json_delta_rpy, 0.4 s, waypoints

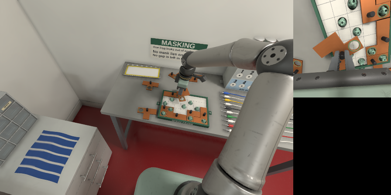R 564 89 79, 0 0 -100, -99 16 0, 12. Camera 6 166 703, 60 13 -79, 22 -98 0

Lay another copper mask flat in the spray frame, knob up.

{"arm": {"position": {"x": -13.9, "y": -80.3, "z": -3.1}, "rotation": {"roll": -0.4, "pitch": 0.3, "yaw": -16.5}, "grip": 0.00}}
